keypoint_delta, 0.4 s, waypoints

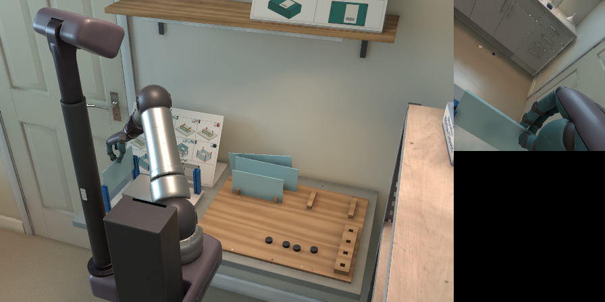R -428 1013 1574, -6 100 3, -93 -7 36, 0, tips 15 41 124, 23 54 125, 7 55 125, -10 43 56, -22 42 51. Base. Camera 1202, 0 53 85, 100 1 0

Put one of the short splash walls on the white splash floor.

R499554500502500500502500500t501514495i499493497m499494497r500499500l501499501 B500499500
